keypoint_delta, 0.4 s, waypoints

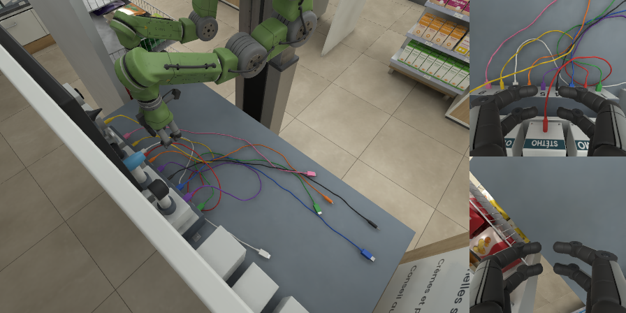R -370 750 821, 0 100 0, 21 0 -98, 15, tips 19 -16 130, 18 16 130, -18 16 131, -18 -16 131. L -213 626 450, -1 100 1, 73 1 -68, 28, tips 18 22 131, 18 -22 130, -18 -22 131, -18 22 131. Base. Camera 821, 0 85 52, 100 -1 0

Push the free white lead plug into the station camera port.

R501500500500499496498500505t500500500i500500500m500500500r500499500 L584502441499501503505501496t500500500i500500500m500500500r500500500 B500501500
